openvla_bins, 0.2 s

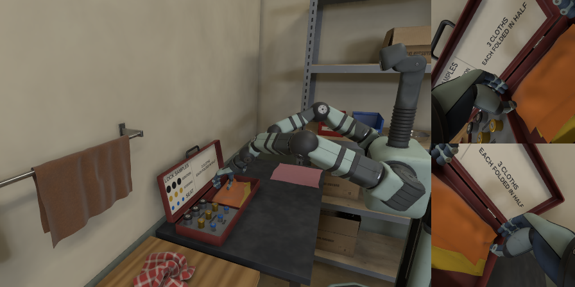R 119 136 1280, -5 94 33, -91 -18 38, 28, tips 12 19 105, 17 59 105, 3 60 105, -11 60 102. L 36 190 1125, -6 94 33, 90 19 -38, 29, tips 12 -18 105, 17 -60 105, 4 -60 106, -10 -60 102. Base. Camera 616, -2 -95 -30

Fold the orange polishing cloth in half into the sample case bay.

130 127 127 128 128 128 89 128 128 128 128 128 128 128 128 128 128 128 128 130 127 127 128 127 127 92 128 128 128 128 128 128 128 128 128 128 128 128 128 128 128
